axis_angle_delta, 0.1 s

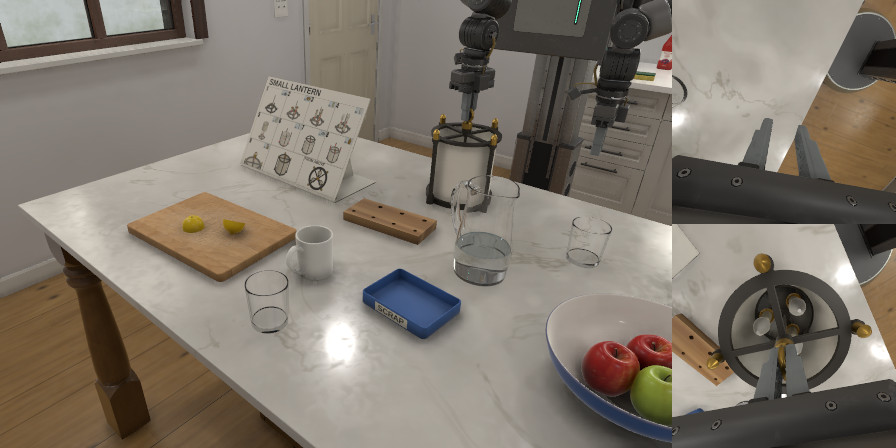R 567 -25 235, 0 -1 -100, -93 38 0, 7. L 447 281 182, -1 0 -100, -99 -13 1, 28. Base. Camera 1782 544 622, -67 -57 -48, -65 76 0

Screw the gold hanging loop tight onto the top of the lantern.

right position: -0.1 0.7 0.0; rotation: 0.00 0.00 -1.00 29.5; gripper: 0.0
left position: 0.0 0.2 -0.1; rotation: -0.99 0.15 0.03 0.1
base: 0.0 0.0 0.0
